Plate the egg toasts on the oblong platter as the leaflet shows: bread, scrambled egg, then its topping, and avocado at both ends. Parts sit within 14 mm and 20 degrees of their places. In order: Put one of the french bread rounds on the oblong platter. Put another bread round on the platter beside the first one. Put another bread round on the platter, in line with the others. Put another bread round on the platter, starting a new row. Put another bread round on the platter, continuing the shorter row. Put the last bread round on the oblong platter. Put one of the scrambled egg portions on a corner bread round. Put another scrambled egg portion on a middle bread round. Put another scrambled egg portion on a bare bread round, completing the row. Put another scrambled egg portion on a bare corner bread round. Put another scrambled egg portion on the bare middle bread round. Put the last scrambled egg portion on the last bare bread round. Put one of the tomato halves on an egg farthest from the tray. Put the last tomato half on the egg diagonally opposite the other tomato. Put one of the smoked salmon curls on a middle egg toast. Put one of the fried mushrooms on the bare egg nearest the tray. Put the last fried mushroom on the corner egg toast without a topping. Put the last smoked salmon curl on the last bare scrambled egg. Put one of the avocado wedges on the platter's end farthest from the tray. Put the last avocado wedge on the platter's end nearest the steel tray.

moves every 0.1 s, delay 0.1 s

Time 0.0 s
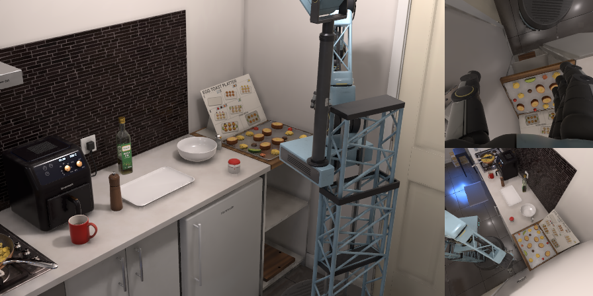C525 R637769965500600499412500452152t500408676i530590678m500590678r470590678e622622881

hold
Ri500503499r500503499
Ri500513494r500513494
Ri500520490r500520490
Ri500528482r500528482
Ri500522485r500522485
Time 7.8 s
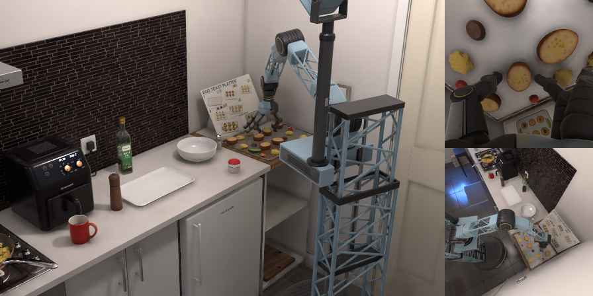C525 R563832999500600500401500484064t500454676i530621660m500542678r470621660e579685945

Rt500505500m500495500
Rt500505500m500494500
Rt500505500m500494500
Rt500505500m500494500
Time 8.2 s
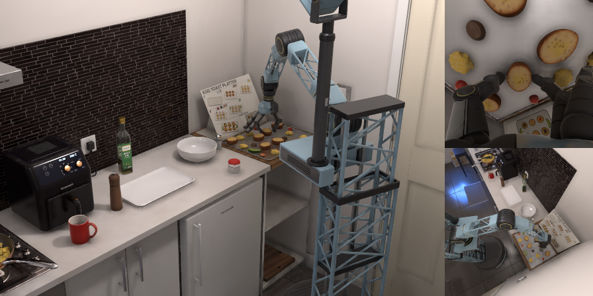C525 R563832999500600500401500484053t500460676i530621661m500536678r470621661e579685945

Rt500505500m500494500
Rt500502500m500496499
Rt500503499i500501499m500495498r500501499
Rt500504499i500499501m500493498r500499501
Ri500498502r500498502
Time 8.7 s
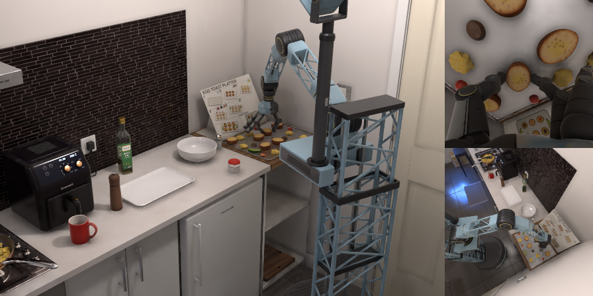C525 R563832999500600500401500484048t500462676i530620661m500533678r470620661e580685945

Ri500498501r500498501
hold
hold
R500495499i500495504m500495499r500495504
R500487498
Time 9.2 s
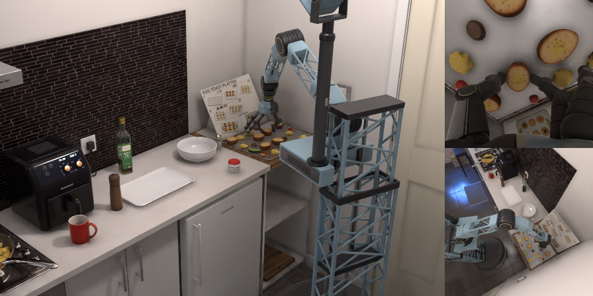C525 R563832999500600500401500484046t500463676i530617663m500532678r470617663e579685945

R497477493t500504499i500494504m500496499r500494504
R493470487i500498501r500498501
R486468477500501500500
R480468466500502500500i500499500r500499500
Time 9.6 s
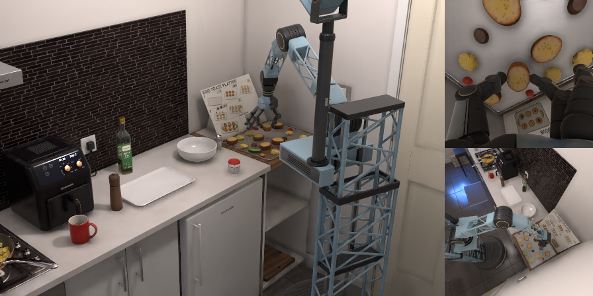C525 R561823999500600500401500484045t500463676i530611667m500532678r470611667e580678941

R475471458499503500500e485468466
R472475455499504500500
R471480454499505500500
R471483453499506500500
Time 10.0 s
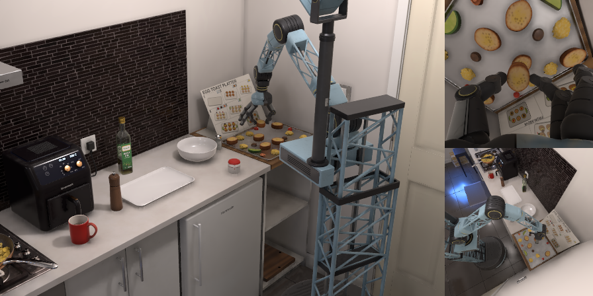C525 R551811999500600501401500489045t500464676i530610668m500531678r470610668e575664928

R471485452499507500500
R469486452499508499500
R468487452499508499500
R468488452499508500500e483485464
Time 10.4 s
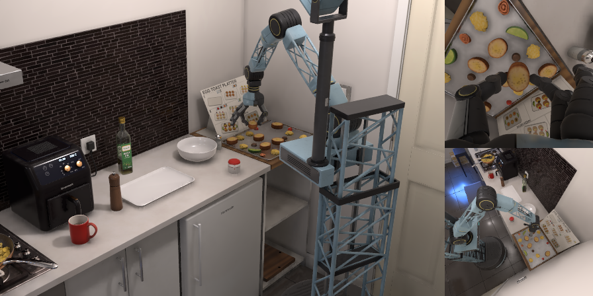C525 R538805988500600500400500500044t500464675i530610668m500531678r470610668e569655913

R469490452500509500500
R468491453500509500500
R466492453499508500500
R466493454499508500500
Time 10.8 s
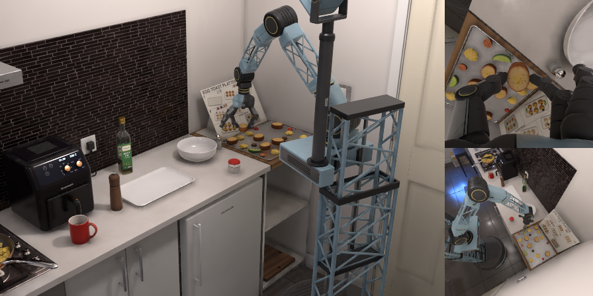C525 R525801968500600501401500512044t500464675i530610668m500531678r470610668e563648898

R466494453499508500500
R465495453499508500500
R464496454499508500500e484498467
R463497455500508500500
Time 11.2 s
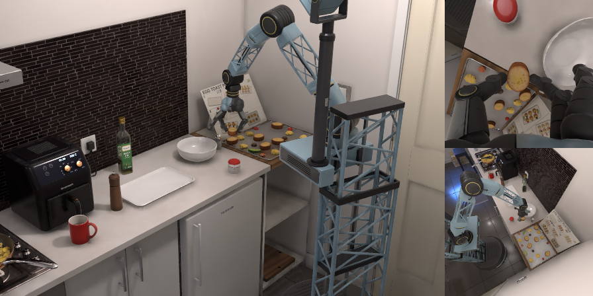C525 R511798949500600500403500524044t500464675i530610668m500531678r470610668e558645885

R463498454500508500500
R463499455499508500500
R463499456499509501500
R462500456500509501500
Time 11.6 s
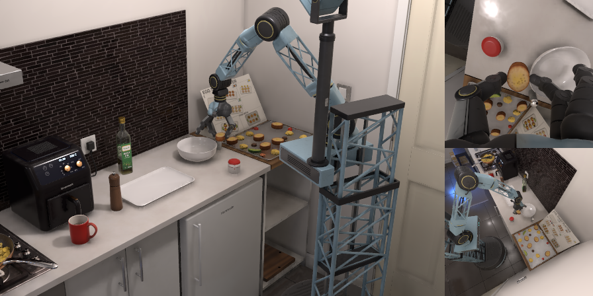C525 R495798930500600500407500536044t500464675i530610668m500531678r470610668e551646872

R462501456500508500500e483507469
R461501456500508500500
R460501457499508501500
R461502458499508501500
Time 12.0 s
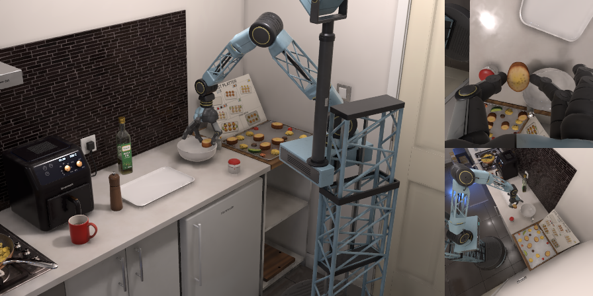C525 R479798912500600500412500548044t500464675i530610668m500531678r470610668e544648859

R460503459500508501500
R459504459500508500500
R459504458500508500500e481518471
R459504460500509501500
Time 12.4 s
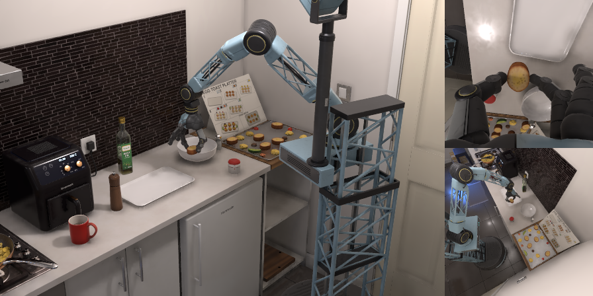C525 R462799895501600500418500558044t500464675i530610668m500531678r470610668e537654849

R458505460500509501500
R458506461499508501500
R458507461499507501500
R458507461500507501500e481527477
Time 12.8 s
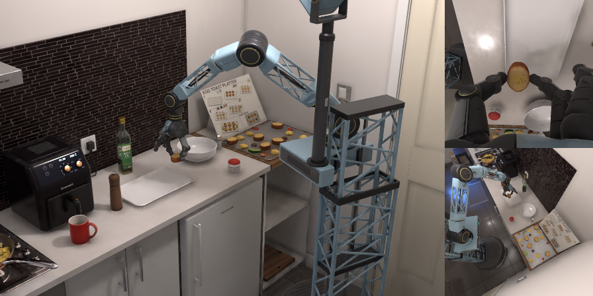C525 R445802878500600500426501568044t500464675i530610668m500531678r470610668e529663839

R457508461500506501500
R457509462500506501500
R459509466500505501500
R463509468500503501500
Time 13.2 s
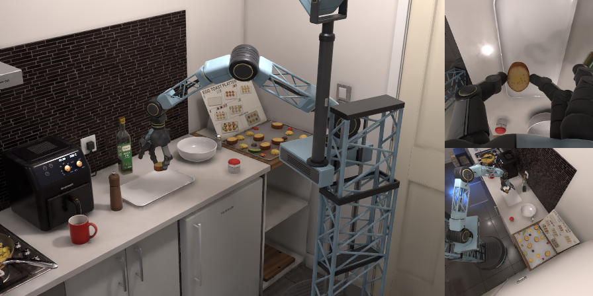C525 R425806861501600500434500575044t500464675i530610668m500531678r470610668e519678829

R467510471500502501500
R473510477
R480508483
R486507489499500501500e493517495
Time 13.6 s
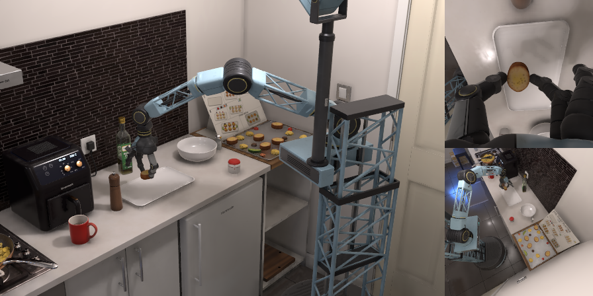C525 R414809851500600501435500576044t500464675i530610668m500531678r470610668e515688826

R492505493e495511496
Re498504499
hold
hold
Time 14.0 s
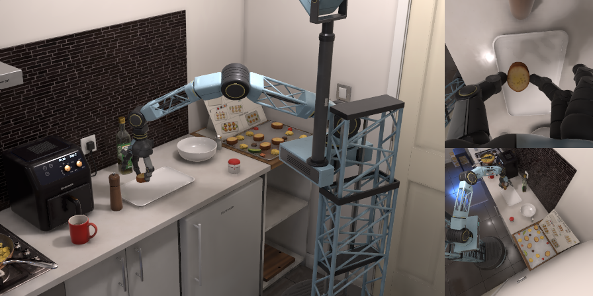C525 R410811849500600500435500576044t500464675i530610668m500531678r470610668e513693825

hold
hold
R503507499
R505514498
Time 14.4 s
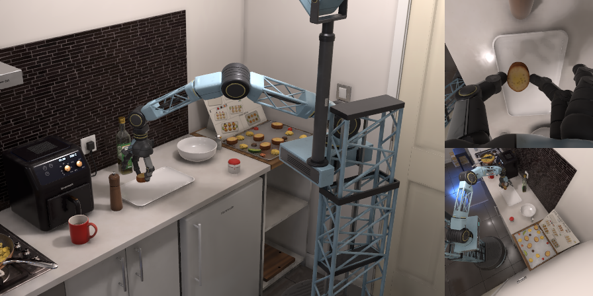C525 R410811849500600500435500576044t500464675i530610668m500531678r470610668e513693825

R506523497
R505527497
R504528498
R502526499
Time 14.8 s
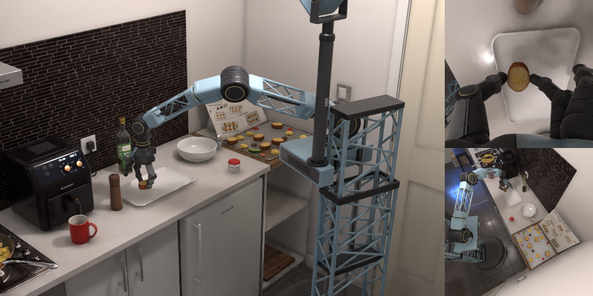C525 R413821848500600500435500576044t500464675i530610668m500531678r470610668e512695824

R501522500
R500516501
R500508501
hold
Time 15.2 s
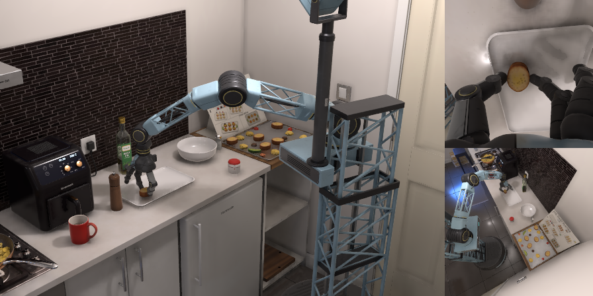C525 R413830848500600500435500576044t500464675i530610668m500531678r470610668e510700824

hold
R501499500
R501500500
R501502499
R501504499
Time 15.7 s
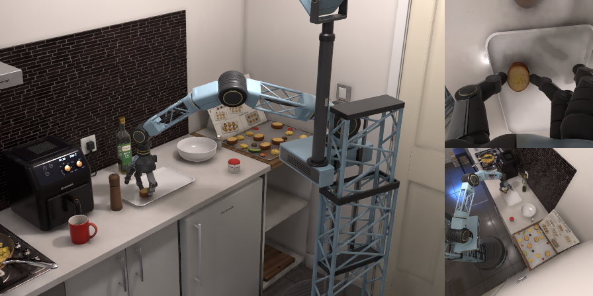C525 R413830848500600500435500576044t500464675i530610668m500531678r470610668e510701825

R501505499
R500505500
R500504500
R500504500
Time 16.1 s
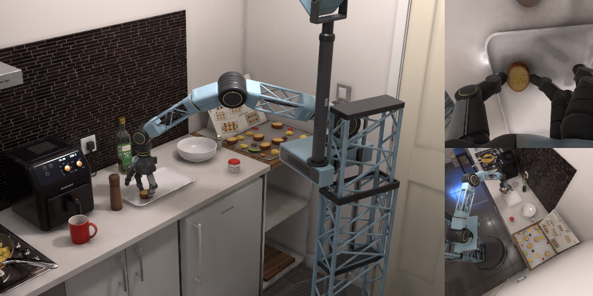C525 R413832847500600500435500576044t500464675i530610668m500531678r470610668e509702824

R501503500
R500499500
R500499500
hold
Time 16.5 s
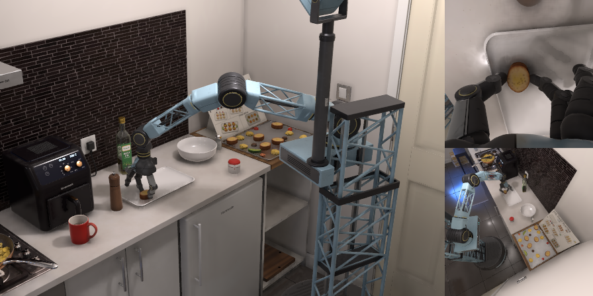C525 R413833847500600500435500576044t500464675i530610668m500531678r470610668e509702825

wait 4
Rt500501500m500498500
Rt500499500m500501500
hold
Rt500499500m500501500
R501500500t500499500m500501500
Rt500497500m500502500
Rt500494500i500503498m500507500r500503498
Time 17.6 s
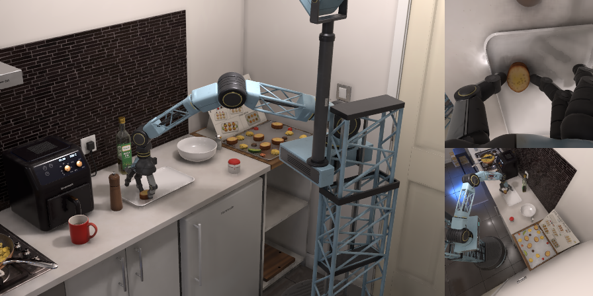C525 R413833847500600500435500576047t500463675i530610668m500533678r470610668e509702825

Ri500509494m500507500r500508494
Ri500510493r500510493
R500499500t500499500i500509493m500502500r500509494
R501493501t500497500i500507494m500504500r500506496
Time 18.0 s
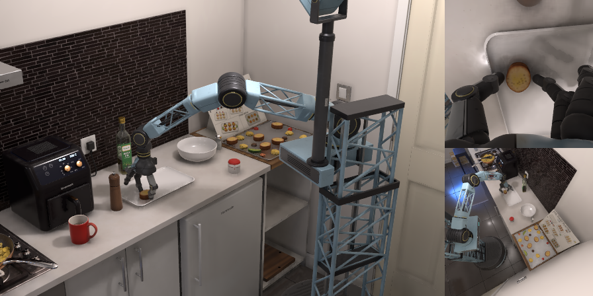C525 R413833847500600500435500576058t500458675i530619661m500540678r470619661e509702824

R502485502t500496500i500505496m500505500r500505496
R506475505m500504500
R512468510500501500500i500502499
R521466520
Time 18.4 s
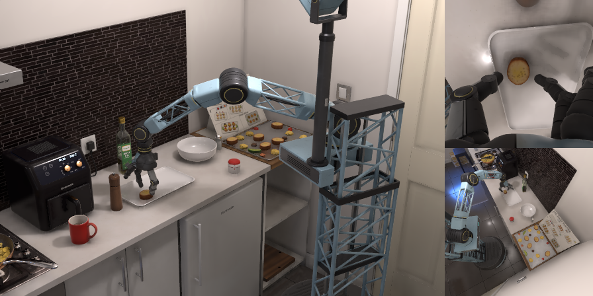C525 R415826849499600500435500576065t500455675i530624657m500543678r470624658e511698825

R530468528500502499500
R537473535500503499500
R539478537500503499500e519464510
R541482538500504499500e518468510
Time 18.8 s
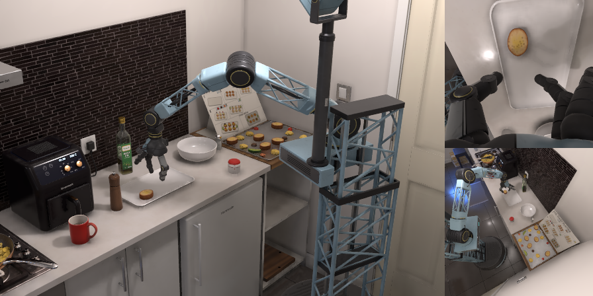C525 R427813860499600500438500578066t500454675i530625657m500544678r470624657e518681828

R541484538500505499500
R542486539500506499500
R542488540500506499500
R543489540501506499500
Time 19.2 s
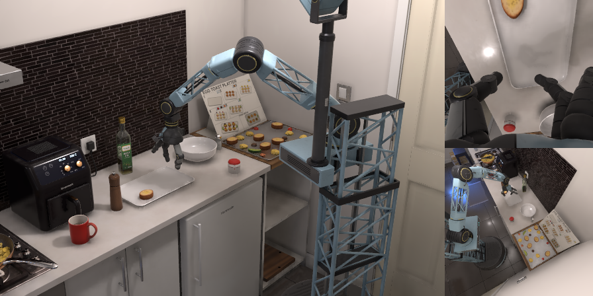C525 R445807876499600499444500583066t500454675i530625657m500544678r470624657e526668834

R542490539501506499500e516479514
R543491539500507499500e515482514
R543493539500507499500
R543494540500507499500
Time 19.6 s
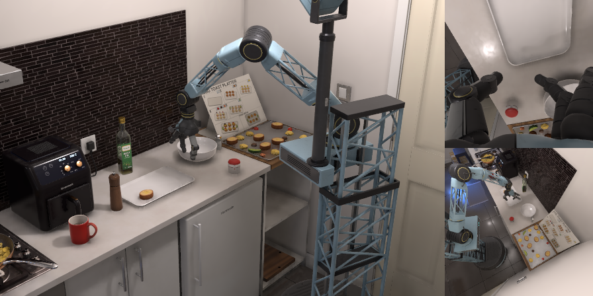C525 R462803892500600500452500588066t500454675i530625657m500544678r470624657e533658841

R542494540500506500500
R543496540500506500500
R543497540500506499500e512490518
R543497539500506499500
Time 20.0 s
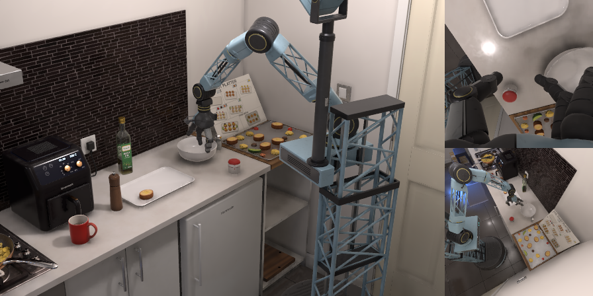C525 R480801909499600500460500592066t500454675i530625657m500544678r470624657e540652850

R542498539500507499500
R543499540500507499500
R543501540501506500500
R543502539501506500500e509496522
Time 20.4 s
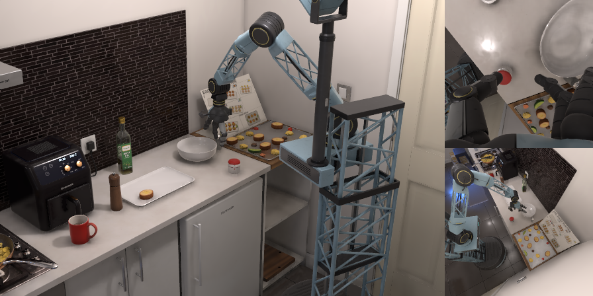C525 R498800925500600500469500595066t500454675i530625657m500544678r470624657e545648859

R544502539500506499500e507498523
R543503540500507499500e507500525
R543504540500507500500e508501527
R543505539500506500500
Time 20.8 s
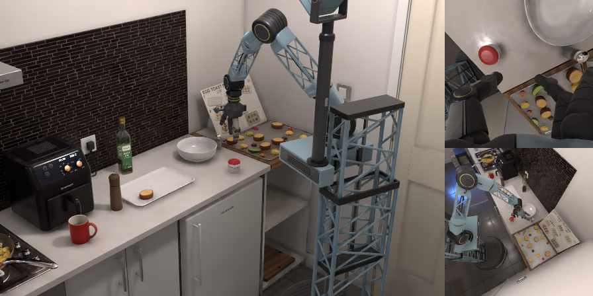C525 R516802941500600500478500598066t500454675i530625657m500544678r470624657e549647869

R543506539500506500500
R543508539501506499500
R543509539501507499500
R542509538500507500500
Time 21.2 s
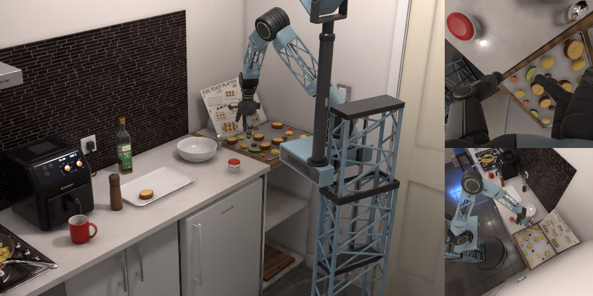C525 R534805958500600500486500599066t500454675i530625657m500544678r470624657e553648882

R542510539500506500500e508510533
R543512540501506500500e507512533
R542514538501506500500e508514534
R541515537500505500500
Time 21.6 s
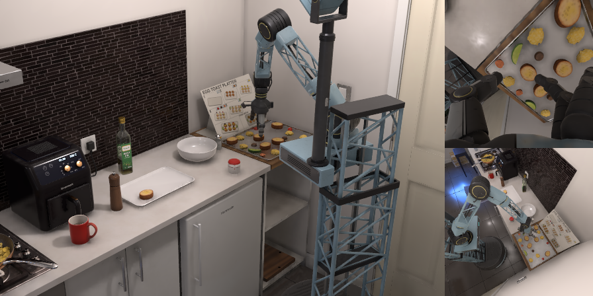C525 R551809974500600500496500600066t500454675i530625657m500544678r470624657e556652896

R541517537500504500500
R538518535501504500500
R535519531501503500500
R528519525
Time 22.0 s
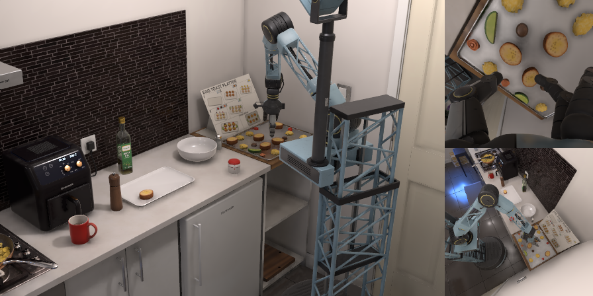C525 R567817989500600499502501600066t500454675i530625657m500544678r470624657e561659911

R522519520501501500500
R514517513e502514516
R508514507
R503509502
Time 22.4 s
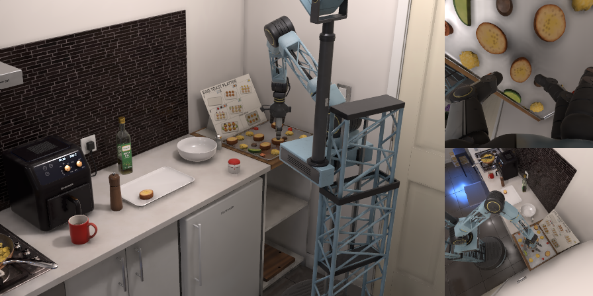C525 R575824996500600500503500600066t500454675i530625657m500544678r470624657e564666922

R502503501
R500500500
hold
hold
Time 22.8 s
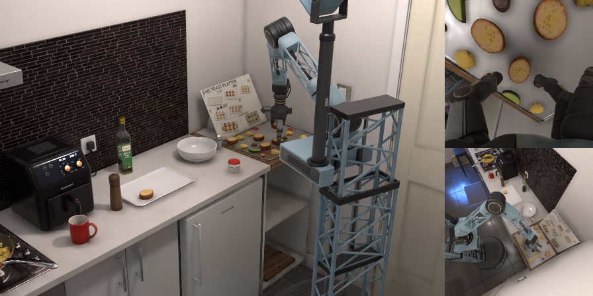C525 R576826997500600500503500600066t500454675i530625657m500544678r470624657e564667923

hold
R500500500500501500500
R499502500500502500500
R498503501500503500500
R497504501500503500500
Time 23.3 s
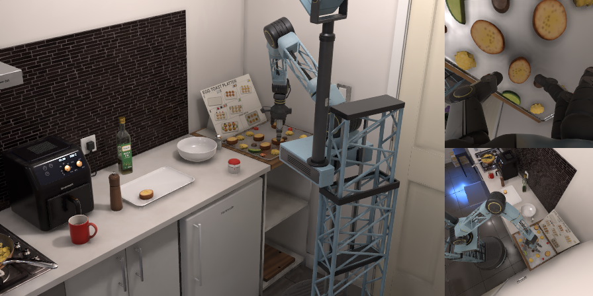C525 R576826997500600500505500600066t500454675i530625657m500544678r470624657e564668923

R498505501500503500500
R499505500
R500505500
R501504500
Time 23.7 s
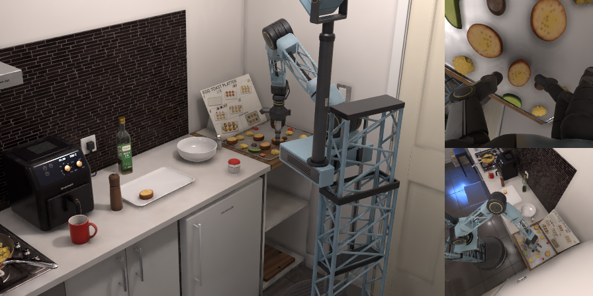C525 R575828997500600500508500600066t500454675i530625657m500544678r470624657e563669924

R500505500
R500505500
R500505500
R500505500
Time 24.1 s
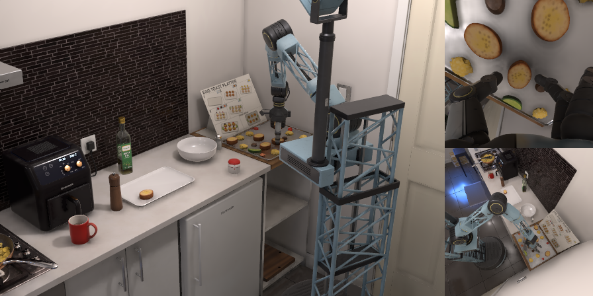C525 R575830997500600500508500600066t500454675i530625657m500544678r470624657e563671925

R500505500
R500504500
hold
R501501500
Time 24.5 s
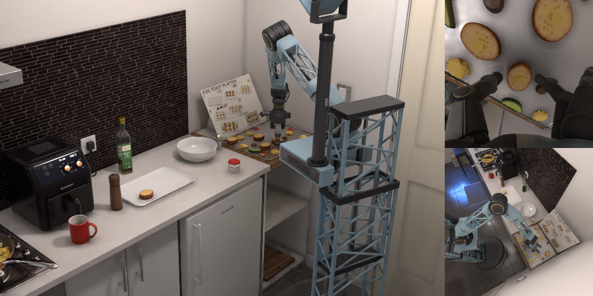C525 R575832997500600500508500600066t500454675i530625657m500544678r470624657e563672926

hold
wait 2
Rt500502500m500497500
Rt500505500m500495500
hold
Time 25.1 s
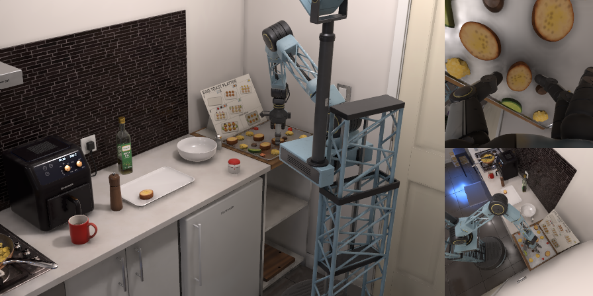C525 R575833997500600500508500600066t500454675i530625657m500543678r470624657e563672926

Rt500505500m500495500
Rt500504500m500495500
Rt500504500m500495500
Rt500504500m500495500
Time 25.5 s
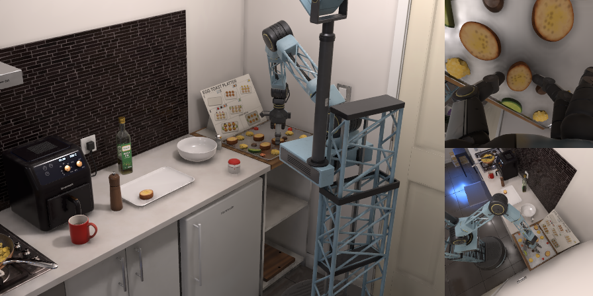C525 R575833997500600500508500600054t500460675i530625657m500537678r470624657e563672926

Rt500504500m500495500
Rt500504500m500499500
Rt500502500i500499501m500496499r500499501
Ri500496503r500494505
Rt500502500i500495505m500494499r500493506
Ri500495504r500492506
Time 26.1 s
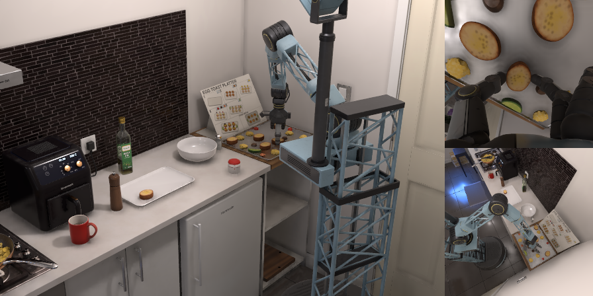C525 R575833997500600500508500600048t500463676i530623658m500534678r470623658e563672926

Ri500493505r500493505
Rt500503499i500494505r500494504
R499497500i500494505r500495503
R499489499t500504499i500495503
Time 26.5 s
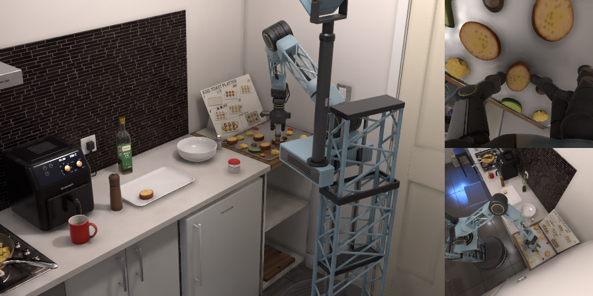C525 R575832997500600500508500600047t500462676i530616664m500533678r470614665e563672926

R496480496i500499500
R490472490
R481468484500499500500i500499500r500500501
R472469475500498500500e488477465
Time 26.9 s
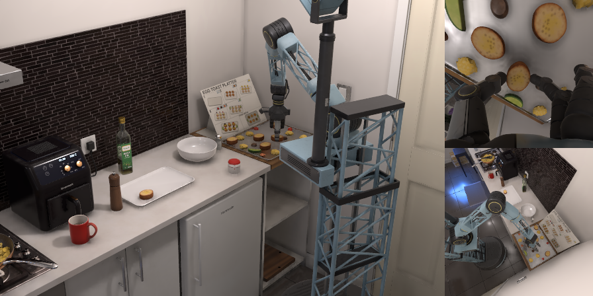C525 R573825995500600500508500600046t500463675i530613666m500532678r470611667e563667922

R465472468499496500500e485479461
R460477464499495500500
R458480463500494499500
R458484462500493499500
